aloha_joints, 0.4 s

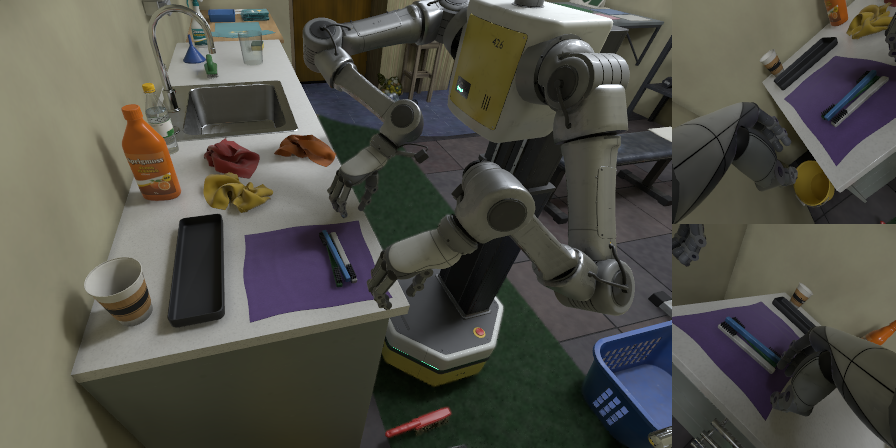R joints 85 17 -98 120 32 -90 119, 492 146 984, 10 3 -99, 98 19 10, 35, tips 14 25 134, 25 77 135, 6 74 135, -11 75 132. L joints 3 41 10 134 43 -95 16, 499 418 1009, 2 0 -100, -99 14 -2, 34, tips 14 -26 134, 25 -76 135, 6 -75 135, -11 -75 131. Torso joints 791. Base. Camera 727 755 1505, -23 -72 -66, -96 28 3
[0.061, 0.708, 0.182, 2.346, 0.755, -1.650, 0.274, 0.32, 0.014, -0.026, 0.134, 0.025, -0.076, 0.135, 0.006, -0.075, 0.135, -0.011, -0.075, 0.131, 1.476, 0.295, -1.712, 2.092, 0.564, -1.567, 2.069, 0.34, 0.014, 0.025, 0.134, 0.025, 0.077, 0.135, 0.006, 0.074, 0.135, -0.011, 0.075, 0.132, 0.791, 0.000, 0.000, 0.000]

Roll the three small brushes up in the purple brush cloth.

[0.060, 0.686, 0.128, 2.369, 0.726, -1.634, 0.272, 0.23, 0.015, -0.028, 0.134, 0.025, -0.073, 0.136, 0.007, -0.074, 0.135, -0.011, -0.074, 0.131, 1.472, 0.289, -1.697, 2.082, 0.598, -1.568, 2.066, 0.27, 0.015, 0.027, 0.134, 0.025, 0.074, 0.135, 0.007, 0.074, 0.135, -0.011, 0.074, 0.132, 0.791, 0.000, 0.000, 0.000]
